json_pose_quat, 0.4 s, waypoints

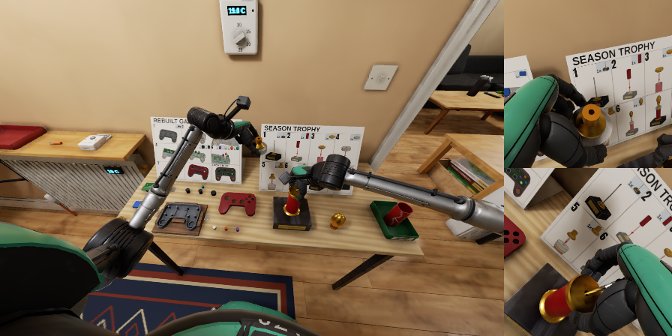R 481 -43 166, -1 1 -100, 94 35 0, 47, tips 15 14 125, 23 76 125, 6 76 125, -10 43 56, -22 41 51. L 548 105 281, 7 -58 -81, -99 -13 1, 34, tips 15 -13 124, 15 -79 125, 6 -45 63, -10 -43 56, -22 -42 51. Base. Camera 98 19 627, 70 17 -70, 23 -97 -1
{"right": {"position": [0.481, -0.043, 0.166], "rotation": [0.006, -0.572, -0.820, -0.002], "gripper": 0.047, "thumb": [0.015, 0.014, 0.125], "index": [0.023, 0.076, 0.125], "middle": [0.006, 0.076, 0.125], "ring": [-0.010, 0.043, 0.056], "little": [-0.022, 0.041, 0.051]}, "left": {"position": [0.548, 0.105, 0.281], "rotation": [0.206, 0.715, -0.627, 0.231], "gripper": 0.034, "thumb": [0.015, -0.013, 0.124], "index": [0.015, -0.079, 0.125], "middle": [0.006, -0.045, 0.063], "ring": [-0.010, -0.043, 0.056], "little": [-0.022, -0.042, 0.051]}, "base": [0.000, 0.000, 0.000]}

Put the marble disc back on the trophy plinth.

{"right": {"position": [0.480, -0.042, 0.166], "gripper": 0.051, "thumb": [0.015, 0.012, 0.125], "index": [0.024, 0.079, 0.125], "middle": [0.006, 0.079, 0.125], "ring": [-0.011, 0.043, 0.055]}, "left": {"gripper": 0.019, "thumb": [0.016, -0.028, 0.122], "index": [0.016, -0.063, 0.123], "ring": [-0.011, -0.042, 0.056]}}
